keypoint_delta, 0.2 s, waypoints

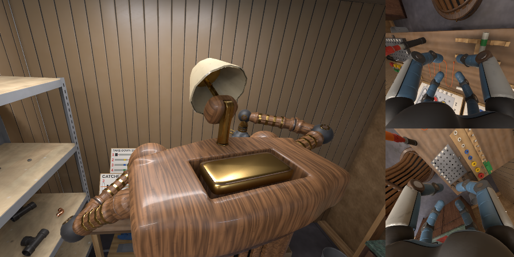R 346 632 1071, 0 100 0, 98 0 17, 49, tips 0 -34 179, 35 0 179, 0 34 179, -35 0 179. L -196 939 944, 42 91 2, -62 30 -72, 52, tips 0 36 179, 36 0 179, 0 -36 179, -35 0 179. Base. Camera 1127, 2 39 92, 100 -5 0

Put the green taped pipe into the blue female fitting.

R499499499496501500504501502i500500500m500500500r500500500 L487525502438507494453529500i501500500m500499500r499500499 B500500500
